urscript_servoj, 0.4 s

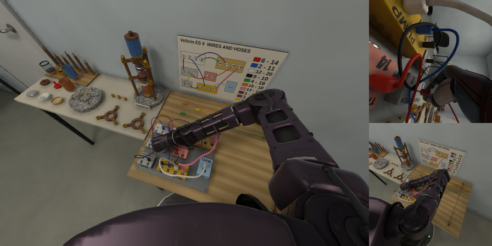R joints 72 24 -121 105 -10 -9 16, 393 102 70, 59 44 -68, -60 80 0, 1, tips 12 29 104, 13 48 106, 5 38 53, -9 36 47, -19 35 43. Torso joints 717. Base. Head -5 57. Camera 120 -7 645, 54 -4 -84, -8 -100 0
servoj([1.2636, 0.4184, -2.1147, 1.8290, -0.1801, -0.1653, 0.2767])
rq_move(250)
set_thumb([0.012, 0.029, 0.104])
set_index([0.013, 0.048, 0.106])
set_middle([0.005, 0.038, 0.053])
set_ring([-0.009, 0.036, 0.047])
set_little([-0.019, 0.035, 0.043])
set_torso([0.717])
set_base([0.000, 0.000, 0.0000])
set_head([-0.0840, 0.9993])

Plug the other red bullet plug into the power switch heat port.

servoj([1.2576, 0.4174, -2.1127, 1.8200, -0.1821, -0.1595, 0.2760])
rq_move(254)
set_thumb([0.015, 0.046, 0.098])
set_index([0.017, 0.028, 0.097])
set_middle([0.005, 0.038, 0.052])
set_little([-0.018, 0.035, 0.043])
set_base([0.000, 0.000, 0.0006])
set_head([-0.0861, 0.9989])
